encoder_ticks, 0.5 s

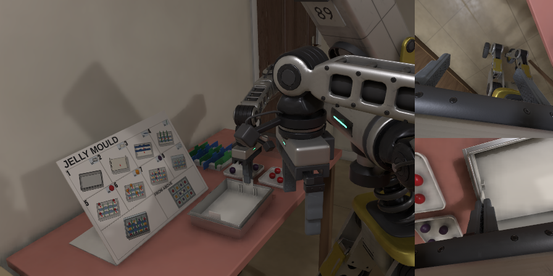R joints 79 77 -92 138 -102 83 -81, 288 -262 66, 1 0 -100, 59 81 1, 2. L joints -5 119 35 124 -50 95 -134, 289 281 315, 0 0 -100, 0 -100 0, 110. Torso joints 403. Base. Camera 441 780 647, -3 -92 -38, -99 7 -8
2945,2920,996,3621,885,2988,1122,2,1995,3406,2444,3453,1483,3130,521,110,403,0,0,2048

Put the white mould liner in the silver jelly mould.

2966,2921,962,3619,880,2973,1120,0,1995,3406,2444,3454,1483,3129,521,110,403,0,0,2048
